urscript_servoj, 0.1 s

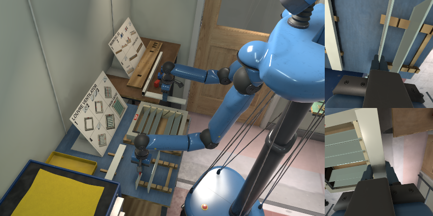R joints -28 35 61 0 -95 4, 572 46 132, 1 0 -100, 42 -91 0, 38. L joints 44 8 88 -1 -96 -110, 370 501 57, 0 1 -100, -91 -41 0, 6. Torso joints 801. Base. Camera -147 1104 1292, 41 -58 -70, -78 -62 6
servoj([-0.4897, 0.6024, 1.0675, -0.0002, -1.6639, 0.0612]) # right
rq_move(152) # right
servoj([0.7726, 0.1380, 1.5346, -0.0099, -1.6696, -1.9195]) # left
rq_move(240) # left
set_torso([0.801])
set_base([0.000, 0.000, 0.0000])

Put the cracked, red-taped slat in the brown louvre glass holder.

rq_move(255) # right
servoj([0.7722, 0.1377, 1.5352, -0.0109, -1.6693, -1.9186]) # left
rq_move(194) # left
